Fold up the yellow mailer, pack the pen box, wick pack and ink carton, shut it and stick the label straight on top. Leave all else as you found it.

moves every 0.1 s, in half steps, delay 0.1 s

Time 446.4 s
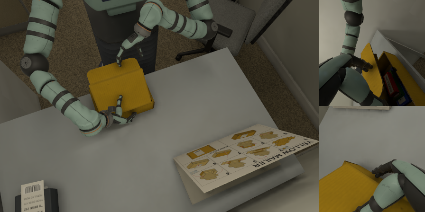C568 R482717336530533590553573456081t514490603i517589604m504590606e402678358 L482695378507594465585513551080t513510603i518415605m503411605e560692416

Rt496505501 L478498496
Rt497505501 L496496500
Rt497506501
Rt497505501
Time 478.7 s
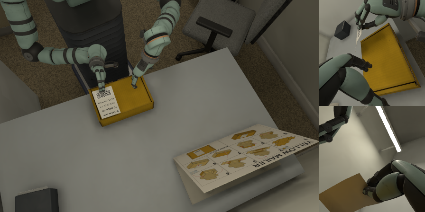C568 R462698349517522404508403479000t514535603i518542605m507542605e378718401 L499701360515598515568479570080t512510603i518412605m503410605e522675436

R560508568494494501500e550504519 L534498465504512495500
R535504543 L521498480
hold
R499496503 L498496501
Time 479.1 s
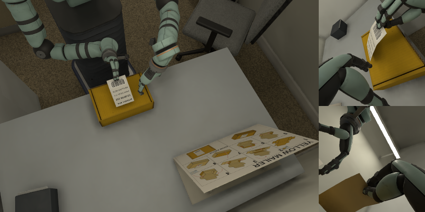C568 R471700358519520404509402482000t514535603i518542605m507542605e385719404 L504702355517597517571476566080t512510603i518412605m503410605e519670432

R498496501
hold
hold
R497498499
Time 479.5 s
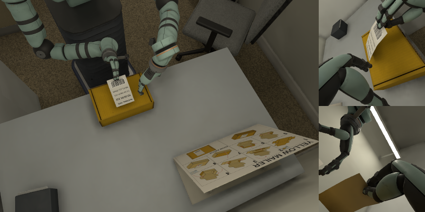C568 R471699358520520404509402481000t514535603i518542605m507542605e385719404 L504702355517597517571476566080t512510603i518412605m503410605e518670432

R496500497t503522489m497491494 L497496504
hold
hold
hold
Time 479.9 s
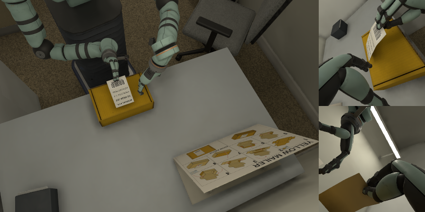C568 R470700358520520404509402481000t514535603i518541605m507542604e385719404 L504702355517597517571476566080t512510603i518412605m503410605e519670432

R499512503498500505500 L477504494
R498528505497500511500 L454512485500502500500
R496532506496500509500 L447516480
R495532507498498505500 L448518482
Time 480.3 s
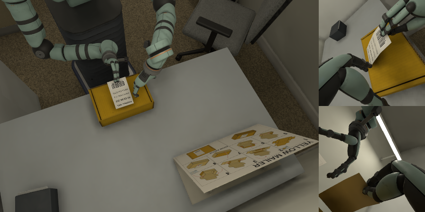C568 R470705358518519404514402484000t514535603i518541605m507542604e384719405 L496705352518597517572476565080t512510603i518412605m503410605e514671429

R494532510 L447520484
R495528512 L453520488
R497516508 L472510494
Rm498490494 L489500501
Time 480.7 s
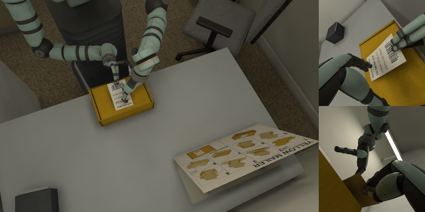C568 R469711360519519404515402484000t514535603i518541605m507542604e382720407 L487709349518597517572476565080t512510603i518412605m503410605e507671426

L499498503
Rm499491495
Rm501495498
Rm502497498
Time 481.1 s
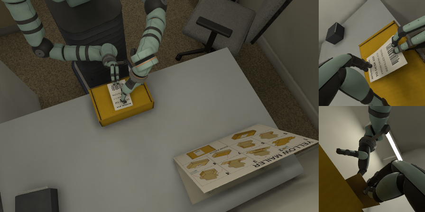C568 R469711360519519404515403484000t513535603i517542605m502541604e382720407 L487709349518597516572476565080t512510603i518412605m503410605e507671426

R499496503
Rm502494497
Rt503522490m501492496
hold
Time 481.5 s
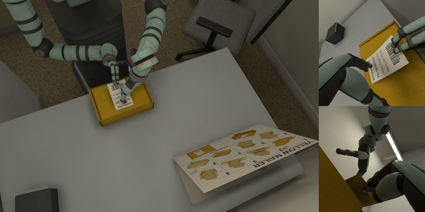C568 R469711360519519404515403484000t513535603i517542605m504542605e382720407 L487709349518597516572476565080t512510603i518412605m503410605e507671426

hold
R499496503 L496512502
L493526499
L494524501
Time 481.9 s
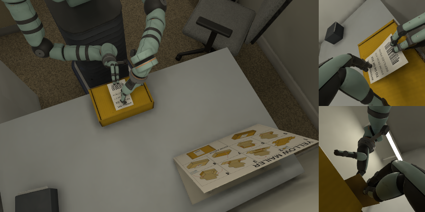C568 R469711360519519404515403484000t513535604i517542605m503542605e382720407 L486712348518597517572476566080t512510603i518412605m503410605e506673426

L496516502
L497514504
L499512503
L500510504
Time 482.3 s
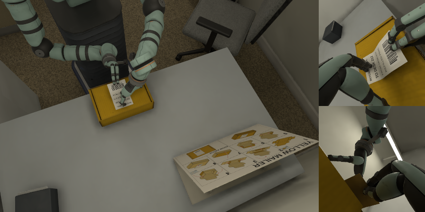C568 R469711360519519404515403484000t513535604i517542605m503542605e382720407 L486715348517597516572477566080t512510603i518412605m503412605e506674426

hold
L502508504
Lm501498501
Rt502517492i499486493m501495497 Lm501497501
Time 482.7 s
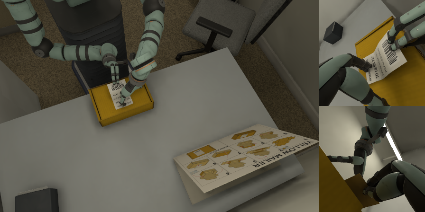C568 R469711360519519404515403484000t513535604i517542605m503542605e382720407 L486715348517598515572478566080t512510603i518412605m503412605e506674427

Rt501506498i500495498m500498499
Rt500499500i500501500m500501500
Rt500499500i500501500m500501500 Lm500496501
Rt500498500i500502500m500502500
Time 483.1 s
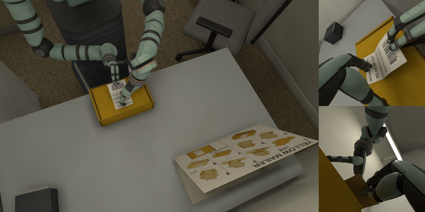C568 R469711360519519404515403484000t513533604i517543606m503543605e382720407 L486715348516598515572478566080t512510603i518412605m503412605e506674427

Rt500498500i500502500m500503500
Rt500494500i500507500m500507500 Lm501496501
Rt500490500i500509500m500509500
Rt500490500 Lm501495500
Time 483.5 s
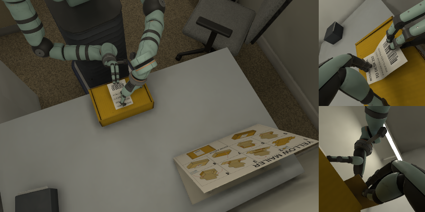C568 R469711360519519404515403484009t513527604i517549605m503550605e382720407 L486715348516598514572478566080t512510603i518412605m503411606e506674427

Rt499491500m501504500
hold
R496500506
R493500513t499499500
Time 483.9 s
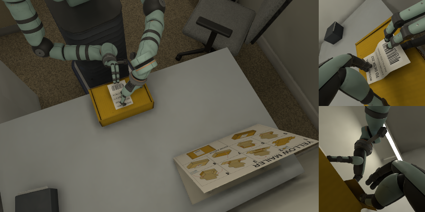C568 R469711361519519404515403484021t513519604i517553605m503554605e382720407 L486715348516598514572478566080t512510603i518412605m504411606e506674427

R492500515 Lm500495500
R490498521t499503500
R490498523t500506500
R490498523 Lm500494500
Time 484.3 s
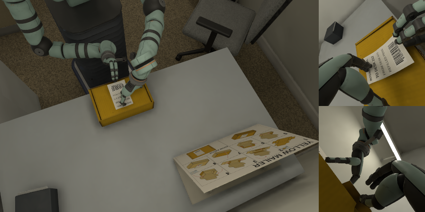C568 R467712365519519404515403484019t512521604i517553605m504554605e380721410 L486715348516598514572478566080t512510603i518412605m503411606e506674427

R488494529e491504509 Lm501494499
R487492531e489504510
R490494521e495502507
hold
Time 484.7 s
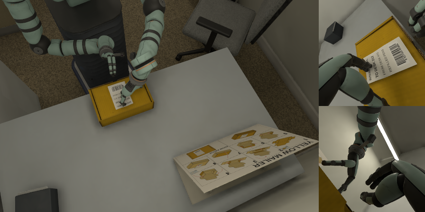C568 R465711371519519404515403484016t513525604i517553605m504554605e378722412 L486715348516598514572478566080t512510603i518412605m504411605e506674427

Lm500494500
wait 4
R499498498
hold
Lm500493500
hold
Lm500493499
L499502503
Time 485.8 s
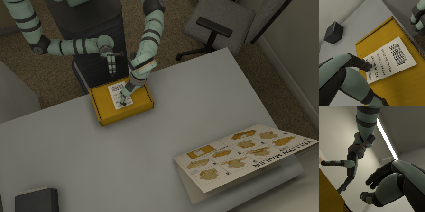C568 R465711371519519404515403484016t513525604i517553605m504554605e378722412 L486715348516598514572478566080t512510603i518412605m503411606e506674427

L498490505
L493482513
L488476529m501500500
L483484542m500505501
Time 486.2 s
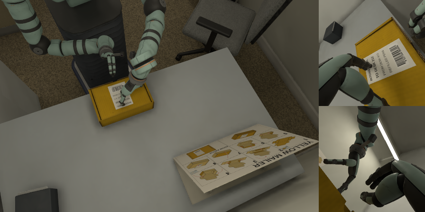C568 R465711370519519404515403483016t513525604i517553605m504554605e378722412 L485713350517597516572476566080t512510603i518412605m503404604e508675428

R500498504 L484498547
L489510535e507530519
L495514516m500502500
L497514504
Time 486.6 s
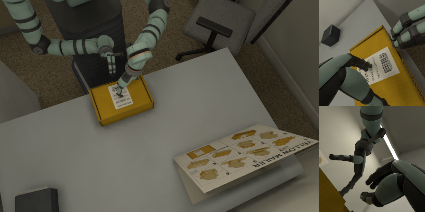C568 R465711371519519404515403484016t513525604i517553605m504554605e378722412 L482714358518597516572476566080t512510603i518412605m503409605e511681433

L498512501
L498508501
hold
L501506502
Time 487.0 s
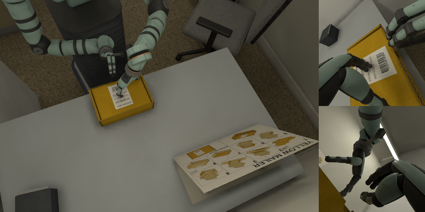C568 R465711371519519404515403484016t513525604i517553605m504554605e378722412 L482715358517597516572477566080t512510603i518412605m503411605e511682433

hold
Lm500498501
L502500504
L502488504
L497478511
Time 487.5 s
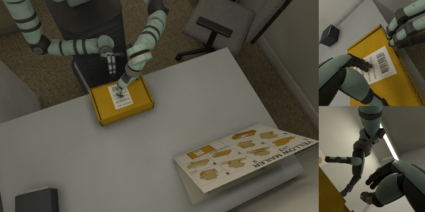C568 R465711371519519404515403484016t513525604i517553605m504554605e378722412 L482715358517597516572477566080t512510603i518412605m503410606e511682433

L490476528
L483486542m500501500
L483500545
L488510533
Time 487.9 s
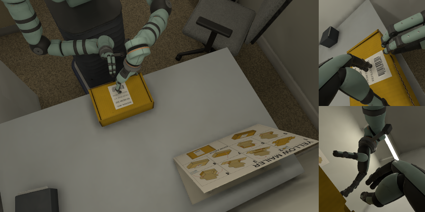C568 R465711371519519404515403484016t513525604i517553605m504554605e378722412 L479712364518597516572476566080t512510603i518412605m503410606e515684437

L494512514
L497514504
L498512501
L498508501
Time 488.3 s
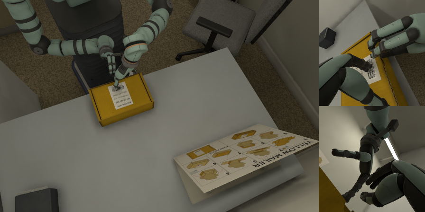C568 R465711371519519404515403484016t513525604i517553605m504554605e378722412 L478715367517597516572476566080t512510603i518412605m503411606e515686438

L501506502m500499500
hold
Lm501499500
Lm501499500
